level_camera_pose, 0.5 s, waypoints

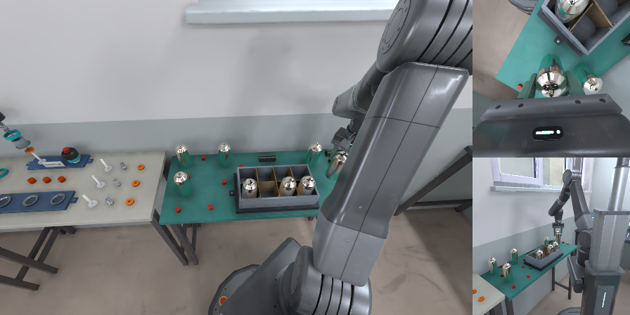R 388 578 488, 0 100 0, -75 0 66, 55. Base. Camera 745, 0 75 66, 100 0 0
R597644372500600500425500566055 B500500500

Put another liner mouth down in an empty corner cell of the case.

R566641375500600500425500566049
